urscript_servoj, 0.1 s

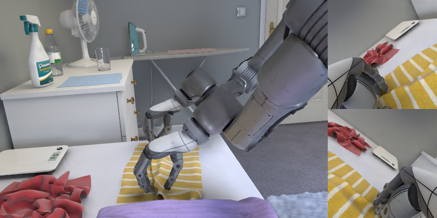R joints 26 30 -50 104 -5 -69 65, 677 -141 225, 21 1 -98, 98 -2 21, 0, tips 18 45 133, 26 56 136, 9 57 136, -11 52 132. L joints 71 41 -111 104 6 -65 121, 680 99 222, 20 0 -98, -98 1 -20, 31, tips 15 -26 134, 25 -75 135, 7 -74 135, -12 -72 131. Torso joints 717. Base. Camera 677 683 581, -4 -96 -29, -100 6 -6
servoj([0.4542, 0.5281, -0.8643, 1.8136, -0.0923, -1.2073, 1.1348]) # right
rq_move(255) # right
set_thumb([0.018, 0.045, 0.133]) # right
set_index([0.026, 0.056, 0.136]) # right
set_middle([0.009, 0.057, 0.136]) # right
set_ring([-0.011, 0.052, 0.132]) # right
servoj([1.2404, 0.7241, -1.9350, 1.8206, 0.1122, -1.1285, 2.1160]) # left
rq_move(178) # left
set_thumb([0.015, -0.026, 0.134]) # left
set_index([0.025, -0.075, 0.135]) # left
set_middle([0.007, -0.074, 0.135]) # left
set_ring([-0.012, -0.072, 0.131]) # left
set_torso([0.717])
set_base([0.000, 0.000, 0.0000])

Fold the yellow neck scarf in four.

set_thumb([0.023, 0.083, 0.112]) # right
set_index([0.019, 0.031, 0.123]) # right
set_middle([0.006, 0.042, 0.129]) # right
servoj([1.2507, 0.7241, -1.9350, 1.8208, 0.1266, -1.1218, 2.1014]) # left
set_thumb([0.015, -0.027, 0.134]) # left
set_index([0.025, -0.074, 0.135]) # left
set_ring([-0.011, -0.074, 0.131]) # left
